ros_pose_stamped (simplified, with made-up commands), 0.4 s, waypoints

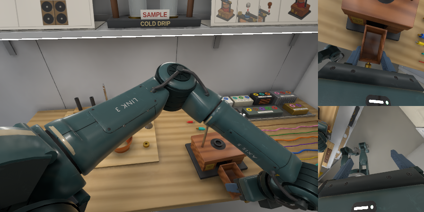R 290 -299 1080, 0 0 -100, 0 -100 0, 110. L 427 -16 807, 31 35 -89, 73 -69 -1, 55. Base. Head 35 35. Camera 102 50 1258, 67 46 -58, 57 -82 0
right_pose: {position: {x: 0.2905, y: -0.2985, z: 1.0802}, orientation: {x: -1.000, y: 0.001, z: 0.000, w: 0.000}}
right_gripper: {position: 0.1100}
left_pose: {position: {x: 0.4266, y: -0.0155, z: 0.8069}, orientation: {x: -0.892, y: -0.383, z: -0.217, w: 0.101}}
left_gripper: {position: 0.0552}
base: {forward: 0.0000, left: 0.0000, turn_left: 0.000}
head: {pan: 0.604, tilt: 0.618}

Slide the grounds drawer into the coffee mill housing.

left_pose: {position: {x: 0.4328, y: -0.0091, z: 0.8041}, orientation: {x: -0.892, y: -0.382, z: -0.218, w: 0.101}}
left_gripper: {position: 0.0457}
base: {forward: 0.0001, left: -0.0001, turn_left: 0.000}
head: {pan: 0.603, tilt: 0.618}
